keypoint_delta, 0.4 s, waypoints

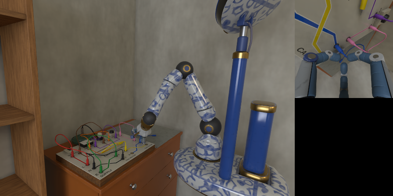R -25 446 1060, -19 70 69, -19 -72 67, 18, tips 0 -17 132, 15 9 132, -14 9 132. Base. Camera 1439, 1 18 98, 100 -4 0

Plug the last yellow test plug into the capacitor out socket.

R472439485523509492502508495t500499500i501501500m499501500 B500500500
